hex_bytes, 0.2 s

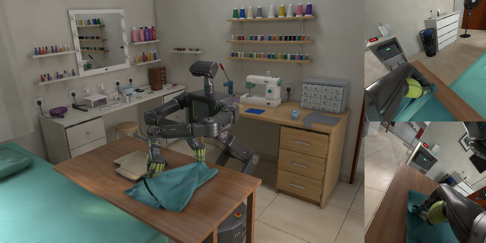R 77 798 1527, 14 96 -23, 52 -27 -81, 2, tips 14 30 124, 21 46 124, 2 48 126, -13 48 122, -27 49 109. L -197 707 1218, -31 90 -31, -51 11 85, 0, tips 12 -38 126, 19 -51 126, 4 -51 125, -13 -47 122, -28 -49 110. Base. Camera 1644, -2 34 94, 100 5 0

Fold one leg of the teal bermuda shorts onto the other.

7DB77682881880B802FFF80080080080080080080080080080080080080080080080C8E789880D81F801FFF7F284E83380D7CD81A7FE7DB816800800800800800800800800800
